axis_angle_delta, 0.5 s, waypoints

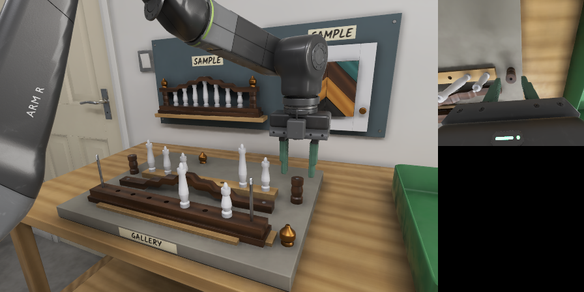R 398 -455 107, 0 0 -100, -40 -92 0, 44. Camera -130 -328 327, 95 7 -30, 5 -100 -5

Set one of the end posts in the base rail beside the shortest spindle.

position: -0.1 0.0 -2.7
